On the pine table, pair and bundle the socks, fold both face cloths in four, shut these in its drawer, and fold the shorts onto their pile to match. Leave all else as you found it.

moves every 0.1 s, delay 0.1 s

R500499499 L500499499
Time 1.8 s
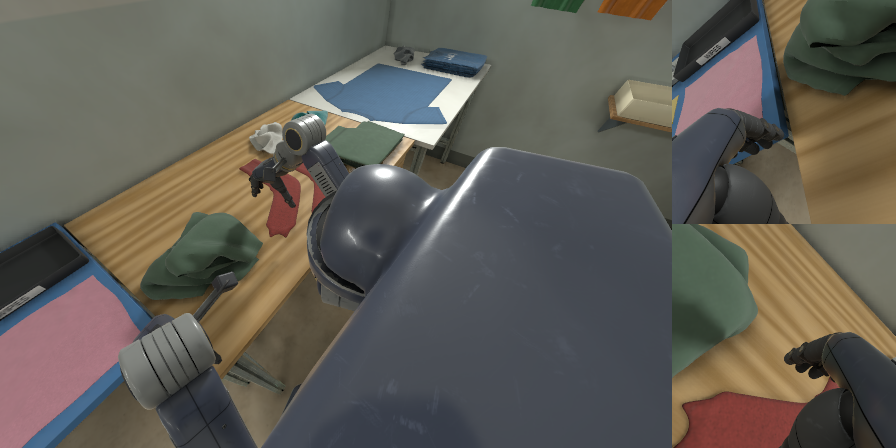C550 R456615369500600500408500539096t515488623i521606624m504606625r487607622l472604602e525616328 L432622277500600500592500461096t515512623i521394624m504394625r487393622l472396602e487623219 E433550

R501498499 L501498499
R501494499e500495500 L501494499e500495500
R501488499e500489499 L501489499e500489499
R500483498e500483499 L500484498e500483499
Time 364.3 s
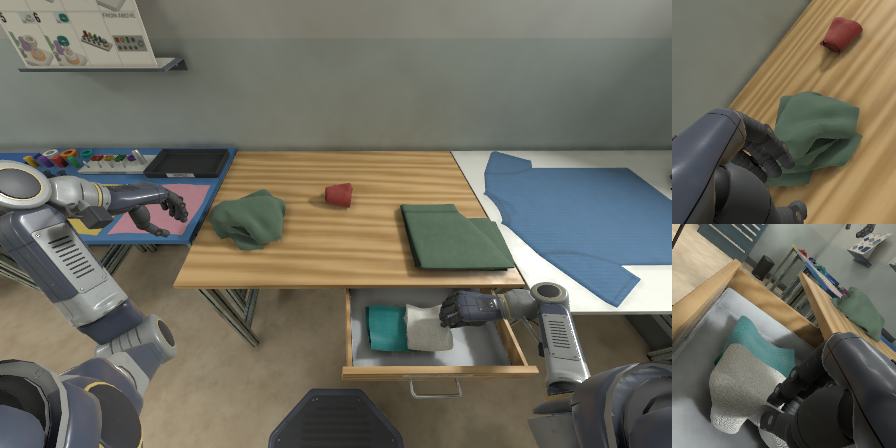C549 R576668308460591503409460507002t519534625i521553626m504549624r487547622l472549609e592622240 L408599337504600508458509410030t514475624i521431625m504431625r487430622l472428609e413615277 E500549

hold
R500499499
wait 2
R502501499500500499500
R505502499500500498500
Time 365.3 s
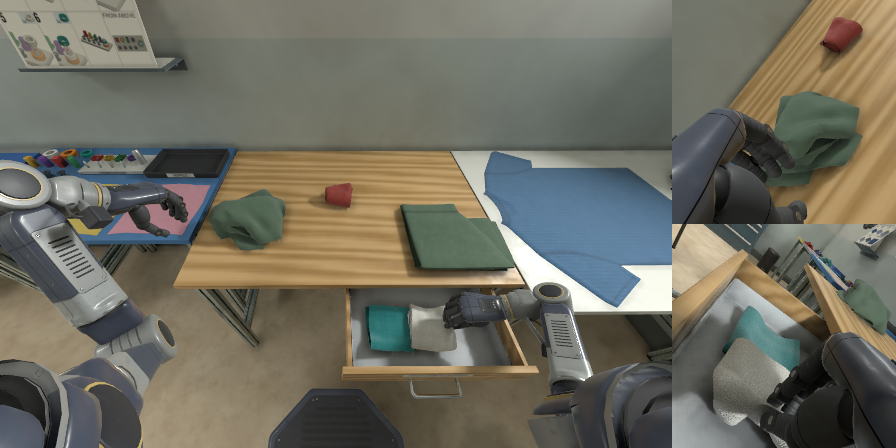C549 R581671308464593503407464508001t519534625i521553626m504549624r487547622l472549609e593622240 L408599337504600508458509410030t514475624i521431625m504431625r487430622l472428609e413615277 E500549

R511509499499500495500e508495502
R511510499499500495500
R510511499500500496500
R508510499500500496500
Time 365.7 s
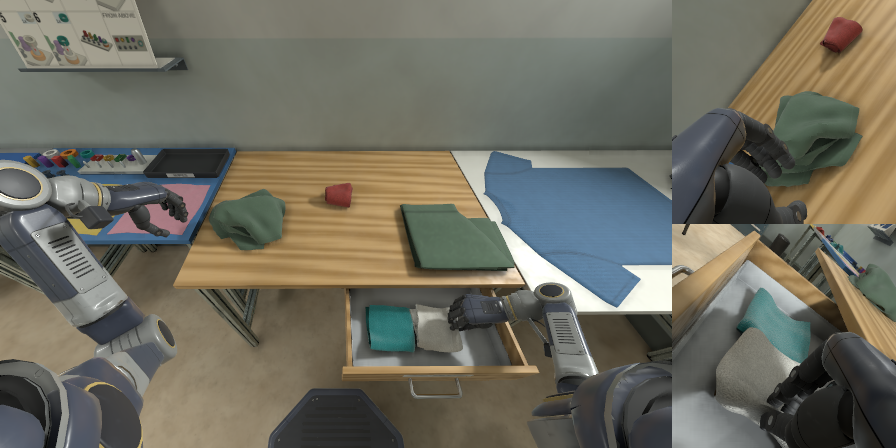C549 R586675308471596502405471508001t519534625i521553626m504549624r487547622l472549609e596620241 L408599337504600508458509410030t514475624i521431625m504431625r487430622l472428609e413615277 E500549

R506508499500500496500
R504505499
hold
hold
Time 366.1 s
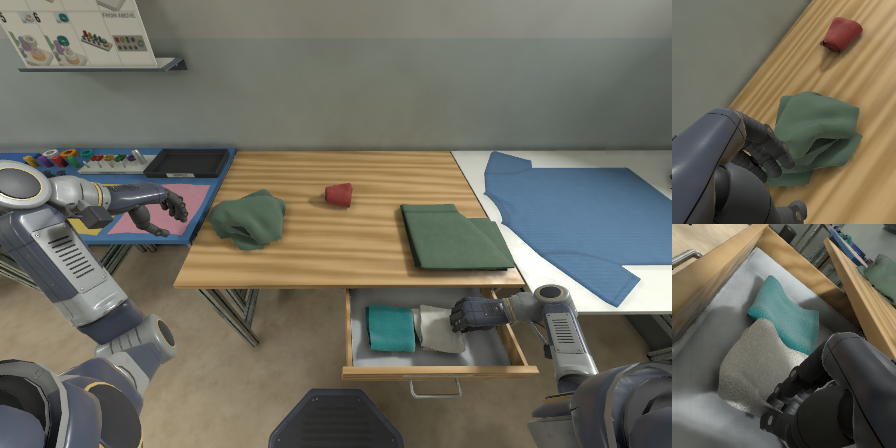C549 R588678308474597502404474508001t519534625i521552626m504549624r487547622l472549609e597619242 L408599337504600508458509410030t514475624i521431625m504431625r487430622l472428609e413615277 E500549

R500500500
hold
R500500499t501539481m500493496
Rt499528488i499486494m500500498r500506501l499506501
Rt497505497i500506500m500512501r499513501l498513501
Rt496489499i500516499m500520501r499521500l499520501
Rt496485500i500517500m500517501r500515499l501519499
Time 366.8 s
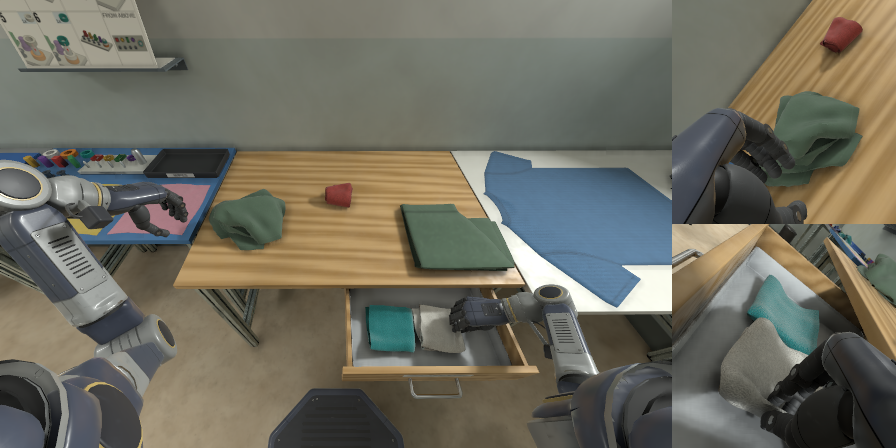C549 R588679308474597502404474508004t519536625i521555627m504553624r487553622l471555610e597619242 L408599337504600508458509410030t514475624i521431625m504431625r487430622l472428609e413615277 E500549

Rt497484500i500516498m500513501r502508499l502512499
Rt499494500i500506499m500505500r501506500l501506499
Rt500499500i500500499
hold
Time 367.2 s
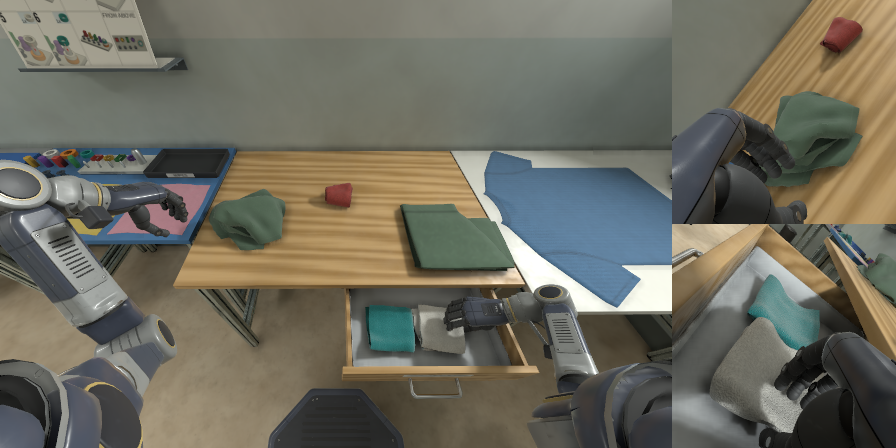C549 R588679308475597502404474508037t515521624i521573625m504572625r488568622l472573609e597619242 L408599337504600508458509410030t514475624i521431625m504431625r487430622l472428609e413615277 E500549

Rt500501500
Rt500501500
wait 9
R503499499500500499500
R506497499500500498500
R509493499500500497500
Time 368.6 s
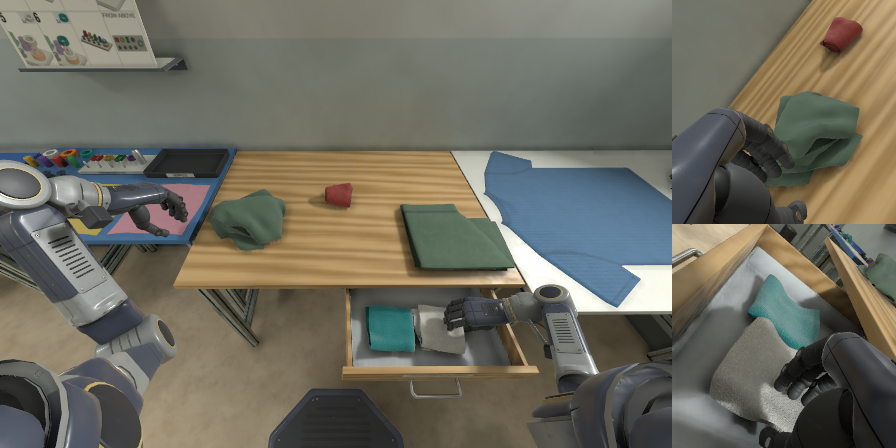C549 R589679308475597502404475508034t515522624i521571625m504572625r487571622l472574609e597619242 L408599337504600508458509410030t514475624i521431625m504431625r487430622l472428609e413615277 E500549

R510488499500500497500
R507482498500501498500
R502476498500503498500
R500468499500505499500e502498490
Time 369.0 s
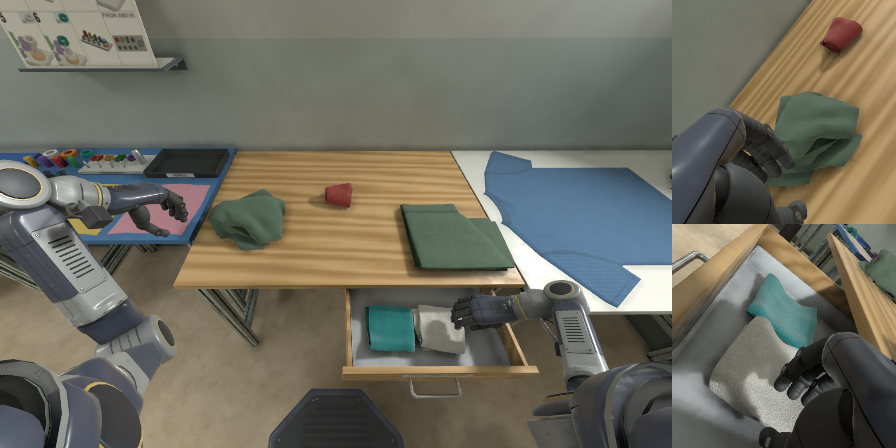C549 R593673308479598502403479509034t515522624i521571625m504572625r487571622l472574609e598618241 L408599337504600508458509410030t514475624i521431625m504431625r487430622l472428609e413615277 E500549

R499464499500505500500e504496491
R500470498500504500500
R500478499
R500488499
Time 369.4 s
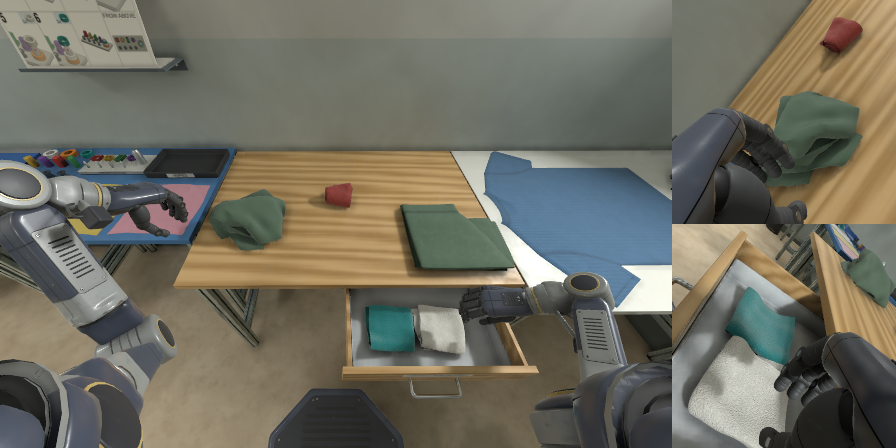C549 R593659307480598504403480516034t515522624i521571625m504572625r487572622l472574609e599617236 L408599337504600508458509410030t514475624i521431625m504431625r487430622l472428609e413615277 E500549

hold
hold
hold
R499496500500503501500t500491500i500509500m500508500r500509500l500508500
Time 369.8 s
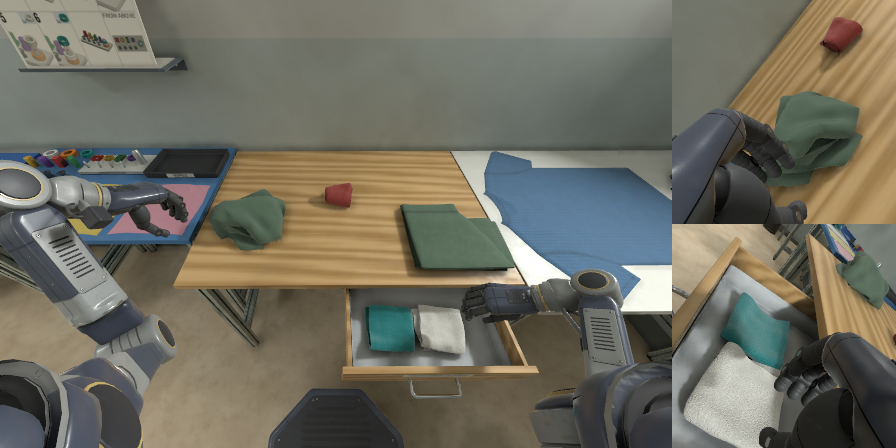C549 R593657307480598504403480516034t515522624i521571625m504572625r487572622l472574609e599617236 L408599337504600508458509410030t514475624i521431625m504431625r487430622l472428609e413615277 E500549

R498490500500505501500t500483500i500517500m500517500r500513500l500517499
R496484499500508501500t500476500i500523500m500520501r500521500l500522496
R494479500501510501500t500476499i500524499m500523500r500523500l500521493
R493477501501512502500t500481498i500517499m500519500r500519499l500514494
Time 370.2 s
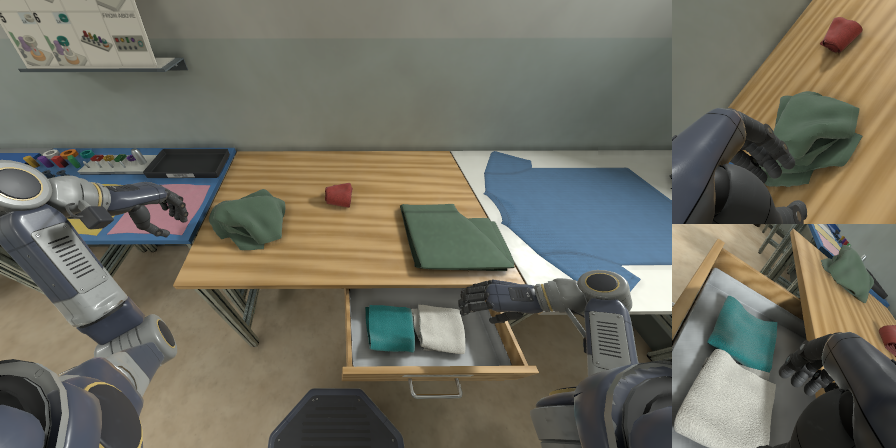C549 R591652308479598506406478525074t515502625i521592625m504590626r487589622l472594607e597618235 L408599337504600508458509410030t514475624i521431625m504431625r487430622l472428609e413615277 E500549

R491477502501512502500
R489477503501512502500i500503500r500507499
R487478503501513502500i500501500r500504500e489506493
R486479504501513502500
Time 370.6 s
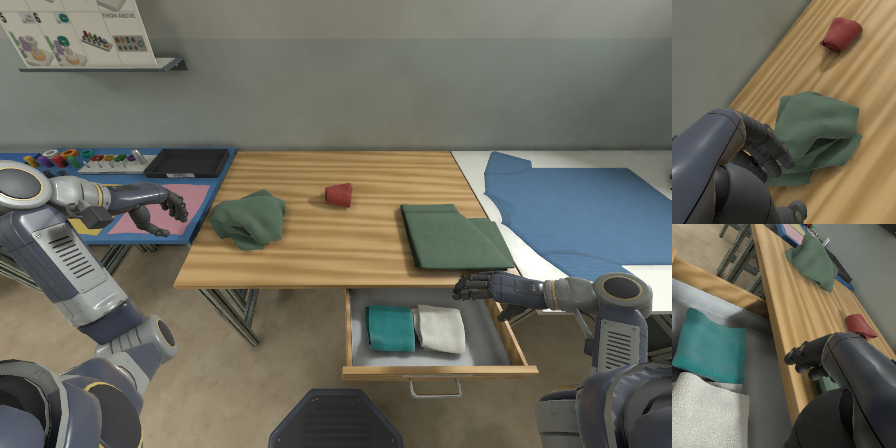C549 R586640309478597512414475544096t515488623i521605624m504606625r487607621l472604603e591622230 L408599337504600508458509410030t514475624i521431625m504431625r487430622l472428609e413615277 E500549

R486480505501512502500
R485481507501512502500
R482482510502512502500e478513509
R478482516502512502500e473515517
